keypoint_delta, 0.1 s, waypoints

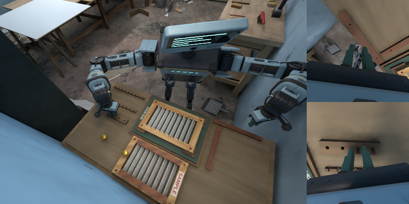R -306 765 425, 0 100 0, -98 0 21, 20. L 486 695 302, 0 100 0, -98 0 -19, 20. Base. Camera 1675, -5 83 55, 100 6 0

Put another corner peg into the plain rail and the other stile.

R500499499481500506520500498 L500500500499500500499500500 B500499500
